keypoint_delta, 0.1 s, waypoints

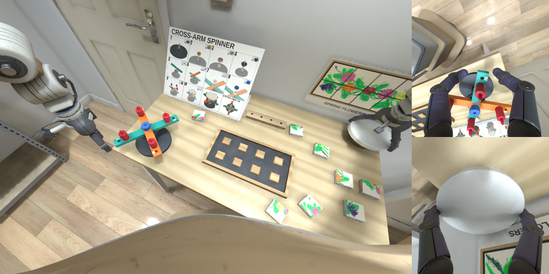R 657 529 351, 22 97 12, -49 0 87, 126, tips 0 -80 142, 0 80 143. L -342 454 270, 0 100 0, -69 0 73, 48, tips 0 32 146, 0 -32 147. Base. Camera 586, 0 84 54, 100 0 0

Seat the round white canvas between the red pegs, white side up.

R439469497515501525470500494t500514505i500479507 L498500500500501503506500496t500500500i500500500 B500500500
